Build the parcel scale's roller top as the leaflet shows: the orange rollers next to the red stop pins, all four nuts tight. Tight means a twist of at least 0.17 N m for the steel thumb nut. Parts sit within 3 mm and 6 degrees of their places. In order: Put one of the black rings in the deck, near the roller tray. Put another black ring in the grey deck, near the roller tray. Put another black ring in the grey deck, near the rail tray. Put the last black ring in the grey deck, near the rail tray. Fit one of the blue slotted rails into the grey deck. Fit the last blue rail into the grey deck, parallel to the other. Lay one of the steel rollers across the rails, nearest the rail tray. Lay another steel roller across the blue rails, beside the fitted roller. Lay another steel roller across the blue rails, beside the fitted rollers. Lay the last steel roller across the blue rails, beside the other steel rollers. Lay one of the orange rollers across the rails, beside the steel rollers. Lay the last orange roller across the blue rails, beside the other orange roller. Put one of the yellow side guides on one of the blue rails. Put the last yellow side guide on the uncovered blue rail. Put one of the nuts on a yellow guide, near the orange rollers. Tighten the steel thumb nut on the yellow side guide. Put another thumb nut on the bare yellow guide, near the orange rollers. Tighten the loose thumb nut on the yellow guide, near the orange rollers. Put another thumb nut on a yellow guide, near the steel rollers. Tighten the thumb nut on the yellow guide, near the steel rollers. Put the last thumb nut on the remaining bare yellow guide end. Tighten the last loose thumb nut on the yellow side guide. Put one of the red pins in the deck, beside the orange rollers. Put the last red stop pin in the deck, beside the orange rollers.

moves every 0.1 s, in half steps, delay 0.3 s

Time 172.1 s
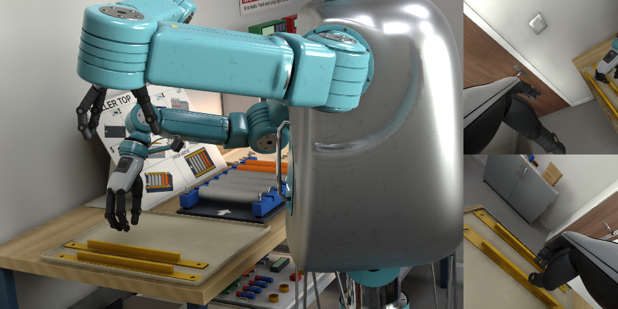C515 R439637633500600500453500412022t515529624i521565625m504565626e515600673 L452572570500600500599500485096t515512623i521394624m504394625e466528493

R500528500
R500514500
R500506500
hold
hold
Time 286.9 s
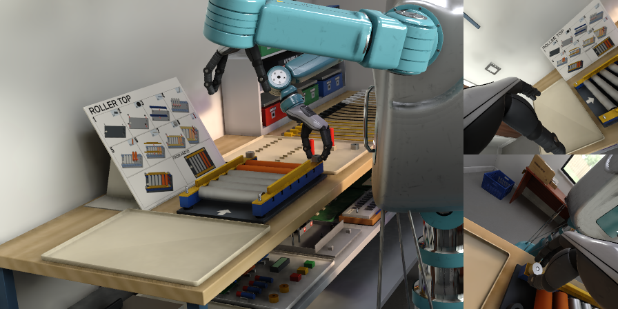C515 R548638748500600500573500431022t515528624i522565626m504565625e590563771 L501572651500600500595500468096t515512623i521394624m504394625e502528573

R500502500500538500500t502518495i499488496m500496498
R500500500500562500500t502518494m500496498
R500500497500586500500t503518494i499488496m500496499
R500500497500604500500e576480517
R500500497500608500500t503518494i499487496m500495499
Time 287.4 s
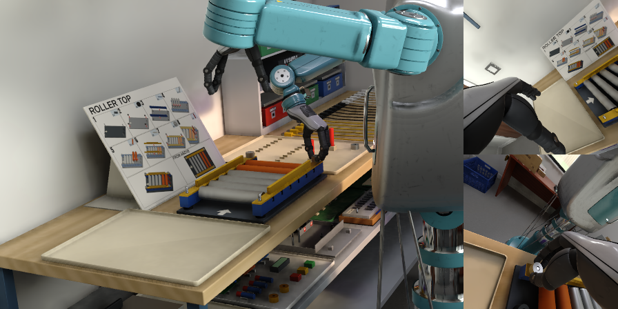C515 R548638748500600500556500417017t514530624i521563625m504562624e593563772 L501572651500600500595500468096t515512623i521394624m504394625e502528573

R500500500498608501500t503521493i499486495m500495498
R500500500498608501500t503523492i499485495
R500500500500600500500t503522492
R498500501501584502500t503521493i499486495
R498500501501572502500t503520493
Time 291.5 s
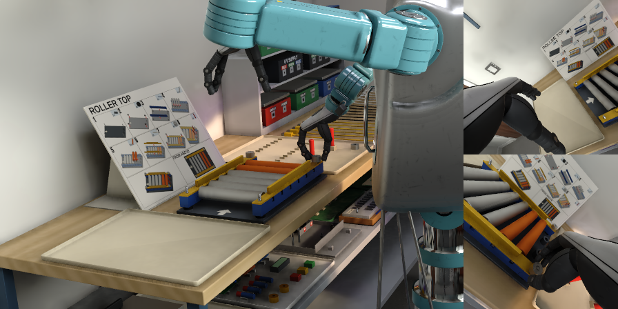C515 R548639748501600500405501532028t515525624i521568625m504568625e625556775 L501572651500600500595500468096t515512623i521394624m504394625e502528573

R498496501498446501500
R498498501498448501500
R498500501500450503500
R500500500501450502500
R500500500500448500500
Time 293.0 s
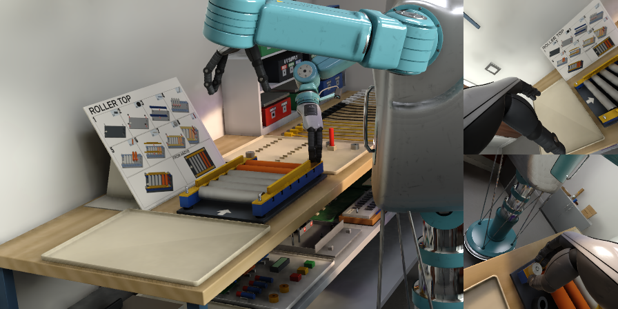C515 R548639747499600499503499400029t515525624i521568625m504569625e609559775 L501572651500600500595500468096t515512623i521394624m504394625e502528573

R498500501504434499500
R501502502504474499500
hold
hold
R498500501500500500500
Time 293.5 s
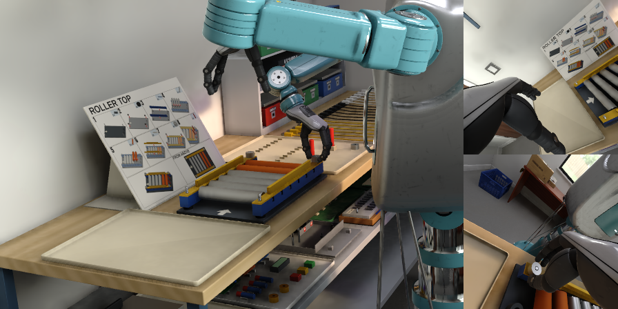C515 R548638747500600500573500432029t515525624i521568625m504569625e590562771 L501572651500600500595500468096t515512623i521394624m504394625e502528573

hold
R500500500
Rt500505500i500495500m500495500
R500500500500504500500
R500500500500508500500t500505500i500495500m500495500
R500500500500510500500t500501500i500499500m501500500
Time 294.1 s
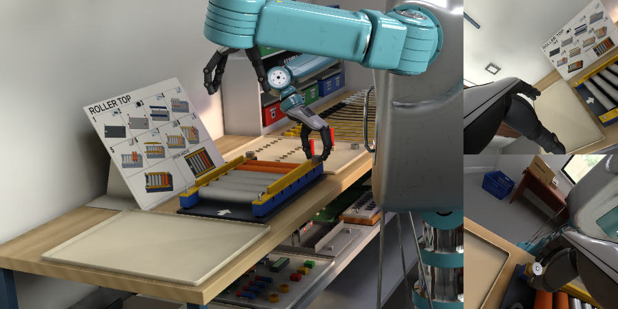C515 R548639748500600500574500432029t515525624i521568625m504569625e590562771 L501572651500600500595500468096t515512623i521394624m504394625e502528573

R502500499500522500500t501510497i500494498m500498499
R502500499500538500500t502519494i500488496m500495498
R500500500500562500500t503525491i499484494m500493497
R500500497500588500500t504527489i499483493m500494497
R500500497500604500500e576480517
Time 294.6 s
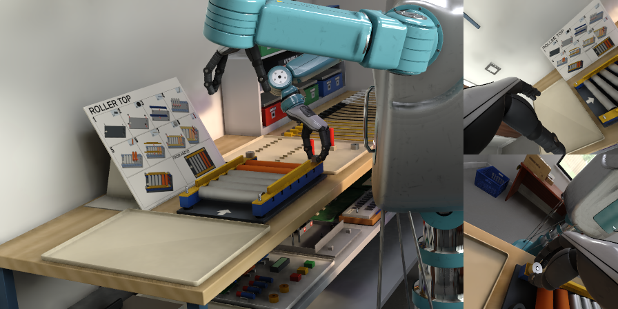C515 R548639748500600500567500426020t515529624i521564625m504564625e591562771 L501572651500600500595500468096t515512623i521394624m504394625e502528573

R500500497498608501500t504527490i499482494m501493498
R499498498498608501500
R499498498500610500500i498483494
R500500500500600500500t504524491i498485494m500494497
R500500500500584503500t504521493i499487495m500495498
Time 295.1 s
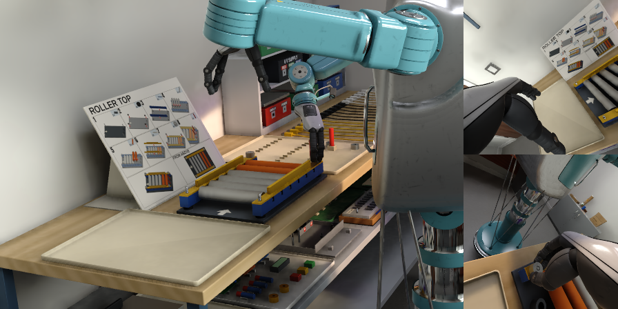C515 R548639748500600500485500401016t514531624i522562625m504561624e612558775 L501572651500600500595500468096t515512623i521394624m504394625e502528573

R500500500501572502500t504519494i499488496m500496499
R500500500500564500500t503517495
R500500500498558501500i499489497m500496499
R500500500498554501500t503516495m500497498
R500500500500552500500t502515495
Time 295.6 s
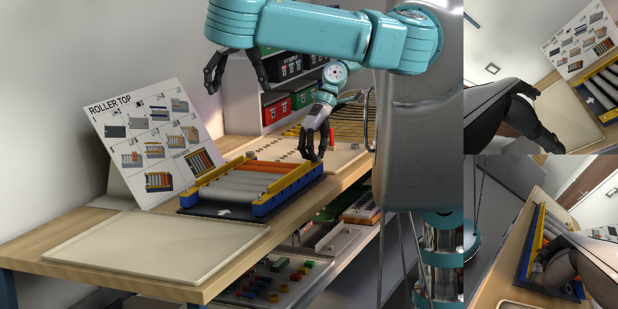C515 R548639748500600501423501437017t515531624i521563625m504562624e625554775 L501572651500600500595500468096t515512623i521394624m504394625e502528573

R500500500499552498500t502514496
R500500500500556500500t503516495i499488496m500496499
R500500500500562500500t503518494i499487495m501495498
R498500501500568500500
R498500501500580500500
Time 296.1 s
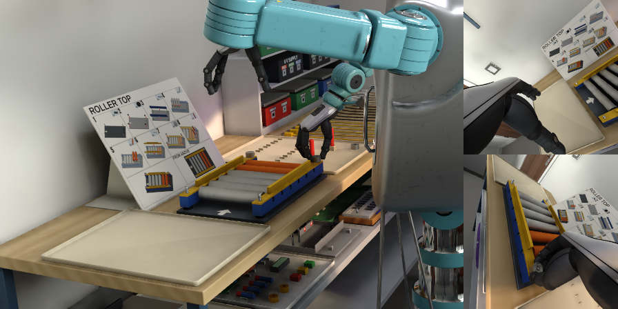C515 R548639747501600500402501481017t515531624i521563626m504562624e629553774 L501572651500600500595500468096t515512623i521394624m504394625e502528573

R498500501500596500500t504519494i499486495e447534503
R498500501502606499500t504520493i499485495m500494498
R498500501502610499500t504521493
R500500503502610499500
R501500502502610499500e406554479
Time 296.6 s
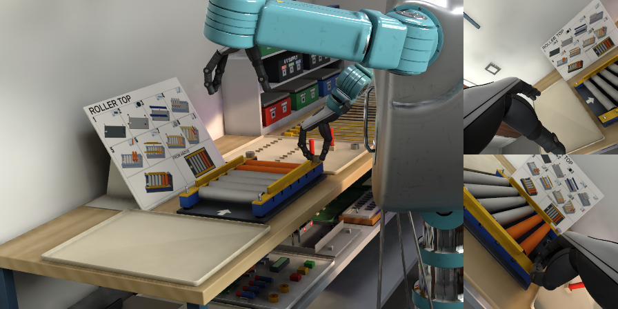C515 R548639747500600499411501546017t515531624i521563625m505562624e623557775 L501572651500600500595500468096t515512623i521394624m504394625e502528573

R501500502503610498500
R501498502502610496500t502520493i500486495m500496498
R500498500500584497500
R500500500500542497500
Rt503518494i498487496
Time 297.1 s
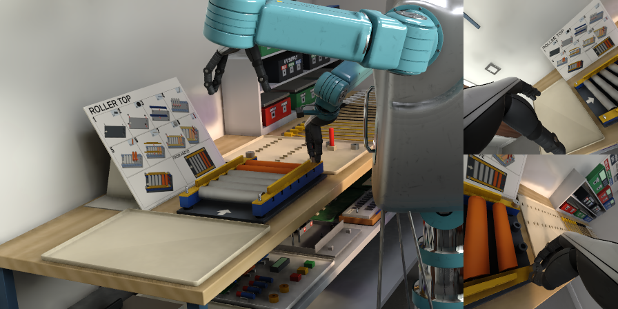C515 R547639748499600500499500600016t516531624i521563625m504561624e598574769 L501572651500600500595500468096t515512623i521394624m504394625e502528573

Rt502512496i498491497m500498499
Ri499491497
Rt501509498i500493498
R503500500500496500500t500503500i500498500m500499500
R503500500500488500500t500500501i500501500m500501500
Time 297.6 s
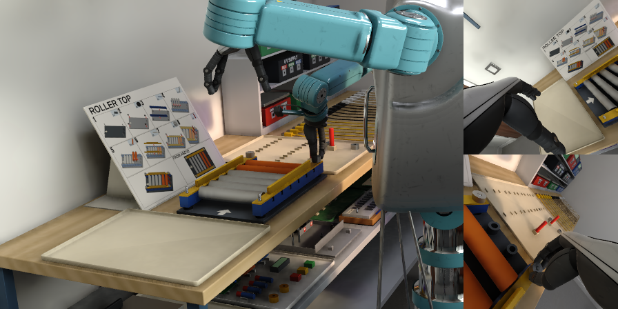C515 R547639748500600500527500596017t515530624i521563625m504562624e595576768 L501572651500600500595500468096t515512623i521394624m504394625e502528573

R500500500500470500500t500499500i500501500m500502500
R500502500500450500500t500499499i500502500m500503500e522476516
R500500500500422500500t500498499i500502500m500503500
R500500500500402500500t500497499i500503500m500503500
R500500500500392500500
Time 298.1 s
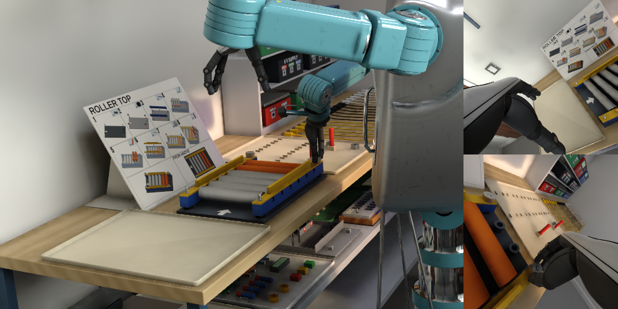C515 R547639748500600500512500599021t516528625i521565626m504563624e596575768 L501572651500600500595500468096t515512623i521394624m504394625e502528573

R502500499500388500500i500502500m500502500
R502498499498388501500t499499501m500502501
R502498499498390501500
R501500502498398501500
R500500500498406501500
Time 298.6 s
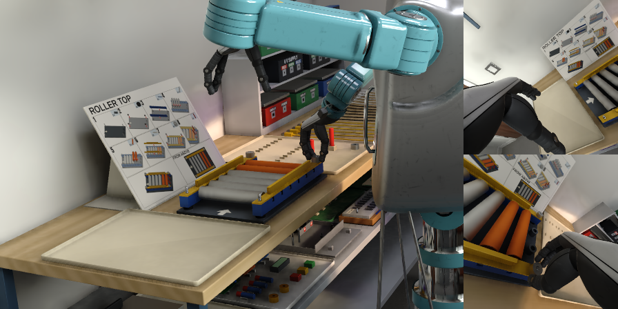C515 R547639747501600501429500571028t516525624i521568626m504567624e613564774 L501572651500600500595500468096t515512623i521394624m504394625e502528573

R498498501498420501500
R498498501498438501500
R498498501498448501500m500501500
R500500503498450501500
R500500503500450500500
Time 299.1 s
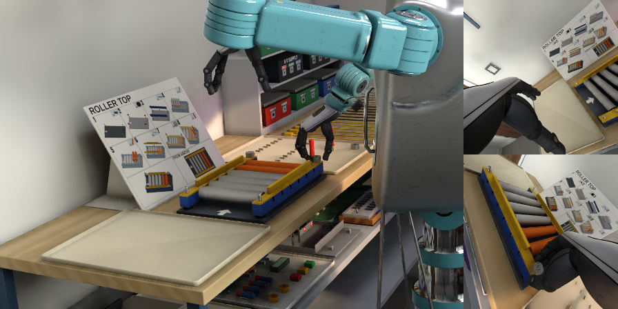C515 R548639747501600501400501495029t515524625i521568626m504568625e628554774 L501572651500600500595500468096t515512623i521394624m504394625e502528573

R500500500500448500500
R499500498500446500500
R499500498500446500500
R499500498500444500500e471504505
R499498498500424500500
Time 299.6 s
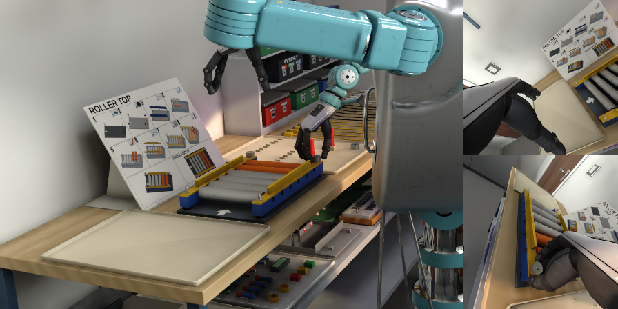C515 R548639748501600500415501447029t515524625i521568626m504569625e626553775 L501572651500600500595500468096t515512623i521394624m504394625e502528573

R500498500500402500500
R500500497497390500500
R499500498499388498500
R500500500500390500500e409522489
R500500500502390499500
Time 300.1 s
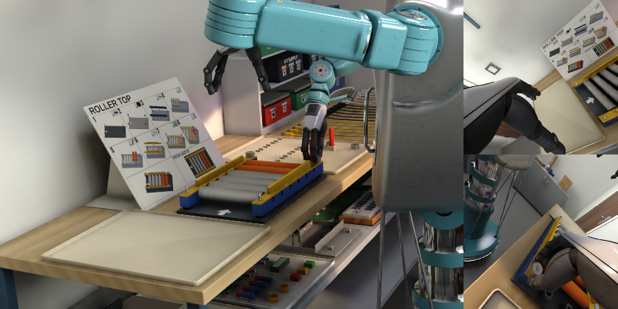C515 R548639748500600501463500407029t515524625i521568626m504569625e617556775 L501572651500600500595500468096t515512623i521394624m504394625e502528573

R501502502502388499500e413510481
R501502502502396499500
R501502502502434499500
R500500500502474499500
hold
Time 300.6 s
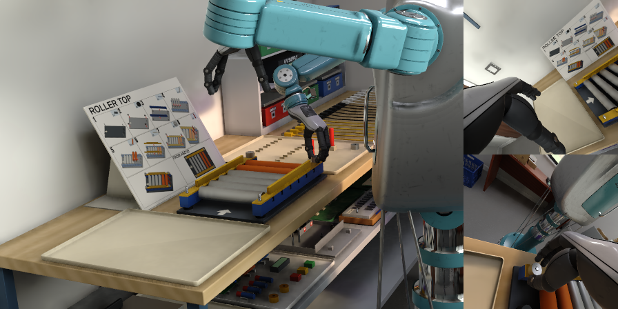C515 R548639747500600499559499419029t515524625i521568626m504569625e595561772 L501572651500600500595500468096t515512623i521394624m504394625e502528573

hold
R500502500
hold
Rt500504500i500497500m500497500
R500500500501502502500t500506500i500494500m500495500
R500500500501504502500t500506500
R501500502500508500500t500501500i500495500m500495500
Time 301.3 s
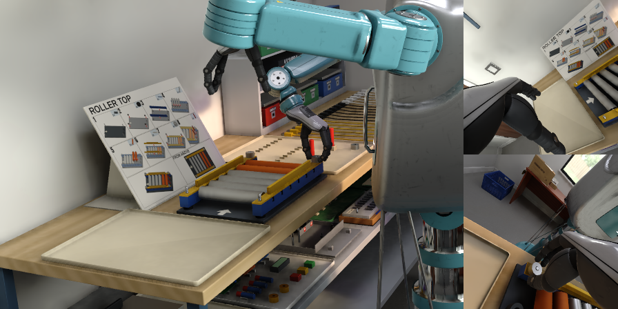C515 R548639747500600500573499432029t515525625i521568626m504569625e589562771 L501572651500600500595500468096t515512623i521394624m504394625e502528573

R502500499499514498500t501506499i500496499m501499500
R500500500500530500500t502515495i499491496m501497498
R500500500500550500500t503523492i499487495m500496498
R502500499500576500500t503520493i499488496e551492514
R500500497500596500500t503521493i499486496m500495499
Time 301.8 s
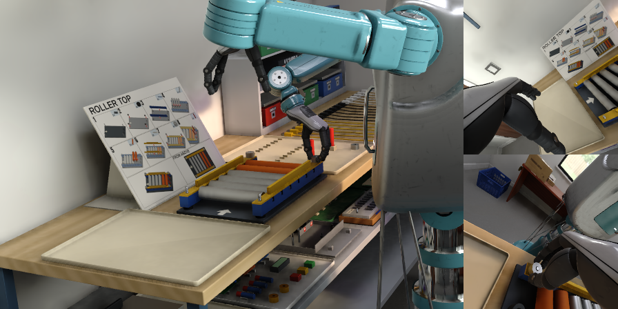C515 R548639747500600500569500428020t515528625i521563626m504563625e590562771 L501572651500600500595500468096t515512623i521394624m504394625e502528573

R500500497500606500500t503523492i499484495m501495498
R500500497500610500500i499485495
R500500500498610501500t503521493i499486495m500496498
R500500500500608503500t504520494i499488496m500497499
R500500500501592502500t504518494
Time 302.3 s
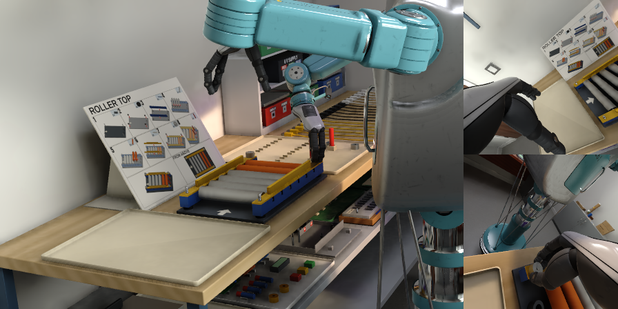C515 R548639748501600501496501400016t514530624i522562625m504561624e610559775 L502572651500600500595500468096t515512623i521394624m504394625e502528573

R500500500500576500500i498489496
R500500500498566501500t504516495m500497499
R500500500498560501500
R500500500500556500500
R500500500500552500500
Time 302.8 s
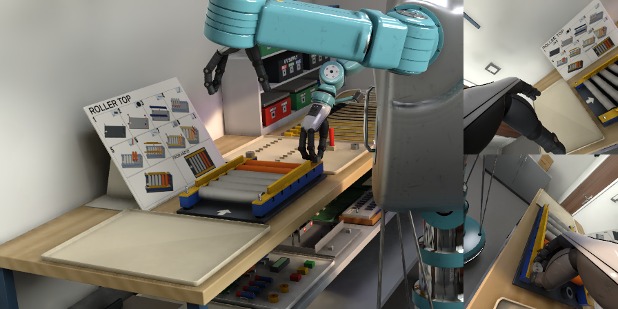C515 R548639748501600501423501436017t514531624i521563625m504562624e625554775 L501572651500600500595500468096t515512623i521394624m504394625e502528573

R500500500500550500500
R500500500500554500500
R500500500500560500500
R500500500500564500500
R500500500500570500500
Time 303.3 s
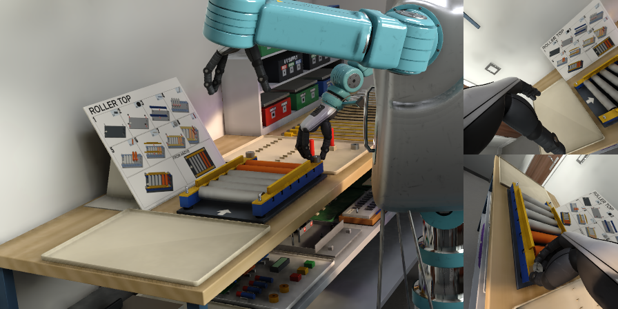C515 R548639747501600500403501475017t515531624i521563625m504562624e628553774 L501572651500600500595500468096t515512623i521394624m504394625e502528573

R498500501501586502500e460526503
R498500501501602502500
R498498501500608500500t502517495i500487496
R498500501502610499500e407552493
R500500503502610499500
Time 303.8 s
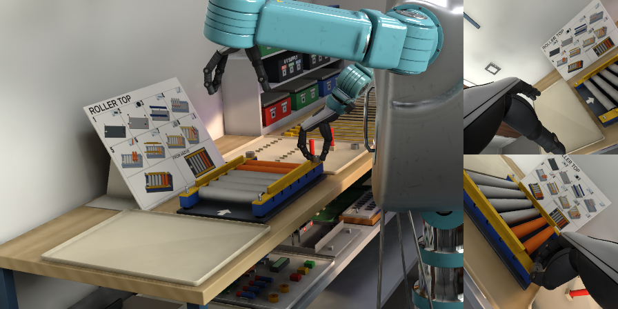C515 R548639747500600500407501536017t515531624i521563625m504562625e625556775 L501572651500600500595500468096t515512623i521394624m504394625e502528573

R501498502502610499500
R501500502500612497500i499489497
R501500502500604497500t503517495e431540472
R500498500502566496500t503516495
Ri499490497
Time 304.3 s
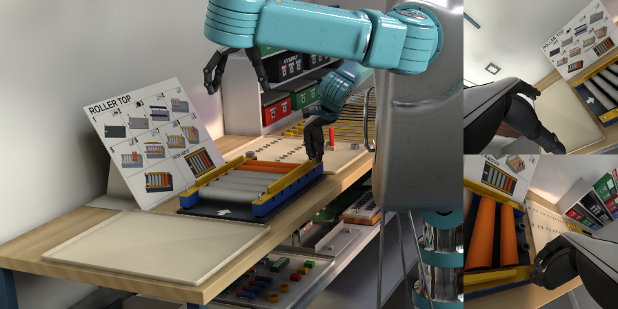C515 R547639748499600499488500599017t514530624i522563625m504562625e599572770 L501572651500600500595500468096t515512623i521394624m504394625e502528573

Rt503514496
R503498500500500500500i499491497m500498499
hold
Rt503513496
R500500500t501507499i499495499m500499500
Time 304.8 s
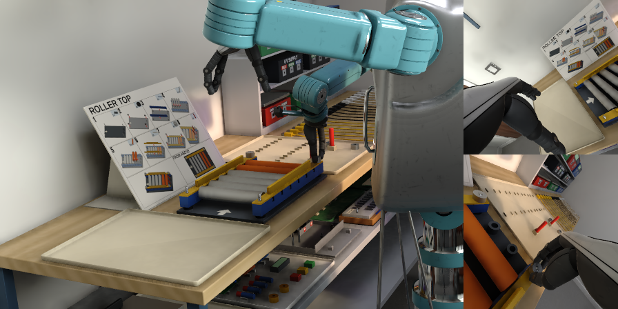C515 R547639748500600500527500596017t515530624i522563626m504562625e594575768 L501572651500600500595500468096t515512623i521394624m504394625e502528573

R500500500500496500500t499500500i500499500m500500501
R500500500500482500500t500499500i500501500m500501500
R500500500500462500500t500499500i500501500m500502500
R500502500500438500500t500499500i500502500m500503500
R500500500498412501500t500498500i500503500m500503500
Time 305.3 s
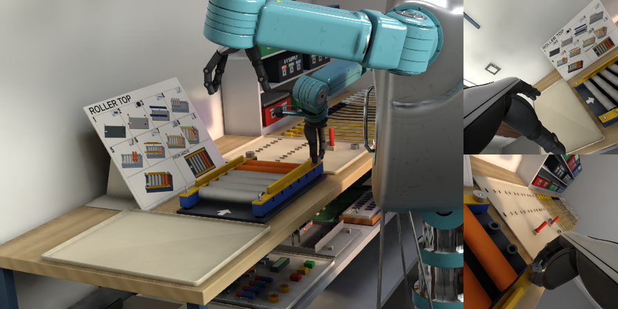C515 R547639748500600501526499597019t515529625i521563626m504562625e594575768 L501572651500600500595500468096t515512623i521394624m504394625e502528573

R500500500497396500500t500496499i500505499m500504500
R502500499500390500500i500503499
R502500499500388500500t500499500
R502500499498388501500m500501500
R502498499498394501500
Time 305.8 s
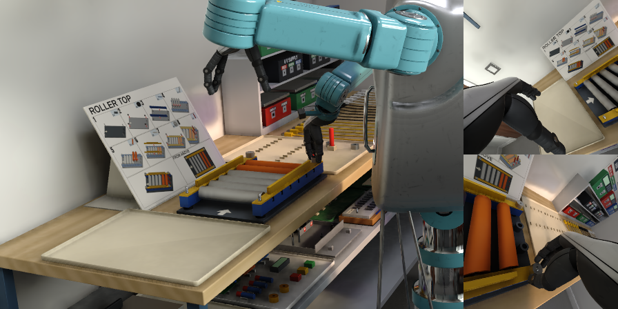C515 R547639748500600500465500594026t515526625i522567626m504566625e606568773 L501572651500600500595500468096t515512623i521394624m504394625e502528573

R503500500498402501500m500501500
R501500502498410501500
R498498501498426501500
R498498501498442501500
R500500500498450501500
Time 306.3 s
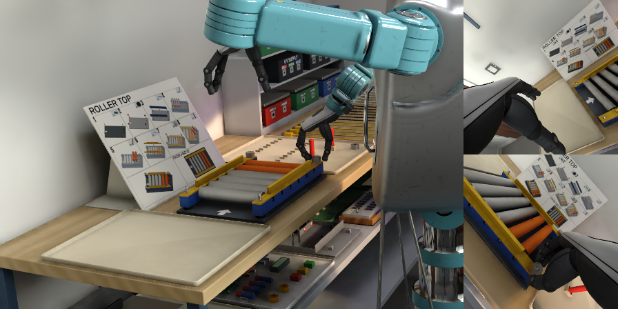C515 R548639747501600501403501524029t515525625i522569625m504568625e626555775 L502572651500600500595500468096t515512623i521394624m504394625e502528573

R498500501498450501500
R500500503500450500500
R498500501500448500500
R499500498500448500500
R499498498500448500500
